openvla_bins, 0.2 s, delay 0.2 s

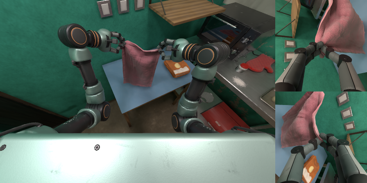R 118 -216 475, -50 -43 75, 12 -90 -43, 0, tips 0 -7 146, 12 3 146, -12 2 147. L -83 -254 496, 55 -30 78, -12 89 43, 0, tips 0 9 146, 12 -2 147, -12 -7 147. Base. Head 0 60. Camera 715, 0 -50 -87

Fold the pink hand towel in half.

133 133 133 128 128 128 0 128 128 128 128 128 128 128 128 128 126 133 136 128 128 128 0 128 128 128 128 128 128 128 128 128 128 128 128 128 128
